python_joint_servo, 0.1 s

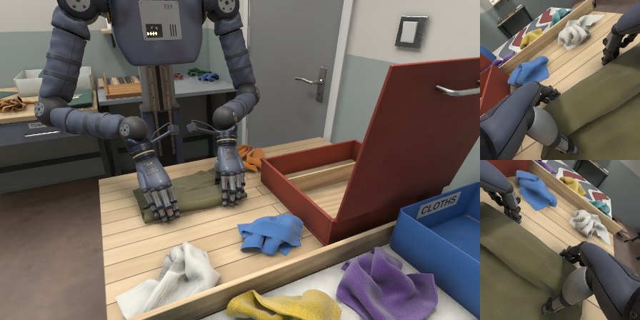R joints 11 26 -43 102 8 -59 46, 472 -99 817, -2 14 -99, 100 10 -1, 95, tips 15 -8 124, 21 102 125, 4 102 125, -13 102 122, -27 98 106. L joints 9 16 -39 99 3 -62 40, 477 60 816, -2 -14 -99, -99 10 1, 95, tips 15 8 124, 21 -101 125, 4 -102 125, -13 -102 122, -28 -99 105. Torso joints 809. Base. Camera 1165 -195 1304, -81 37 -46, 41 91 1
right.servo_j([0.200, 0.459, -0.755, 1.781, 0.135, -1.037, 0.801])
right.gripper.move(0.095)
right.move_thumb(0.015, -0.008, 0.124)
right.move_index(0.021, 0.102, 0.125)
right.move_middle(0.004, 0.102, 0.125)
right.move_ring(-0.013, 0.102, 0.122)
right.move_little(-0.027, 0.098, 0.106)
left.servo_j([0.159, 0.282, -0.673, 1.729, 0.044, -1.080, 0.695])
left.gripper.move(0.095)
left.move_thumb(0.015, 0.008, 0.124)
left.move_index(0.021, -0.101, 0.125)
left.move_middle(0.004, -0.102, 0.125)
left.move_ring(-0.013, -0.102, 0.122)
left.move_little(-0.028, -0.099, 0.105)
torso.move(0.809)
base.move(0.000, 0.000, 0.000)

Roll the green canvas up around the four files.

right.servo_j([0.205, 0.456, -0.755, 1.774, 0.138, -1.036, 0.798])
right.gripper.move(0.071)
right.move_thumb(0.015, 0.005, 0.124)
right.move_index(0.021, 0.090, 0.125)
right.move_middle(0.004, 0.089, 0.125)
right.move_ring(-0.013, 0.091, 0.122)
right.move_little(-0.027, 0.085, 0.109)
left.servo_j([0.167, 0.279, -0.672, 1.720, 0.048, -1.079, 0.692])
left.gripper.move(0.071)
left.move_thumb(0.015, -0.006, 0.124)
left.move_index(0.021, -0.090, 0.125)
left.move_middle(0.004, -0.089, 0.125)
left.move_ring(-0.013, -0.091, 0.122)
left.move_little(-0.028, -0.088, 0.109)
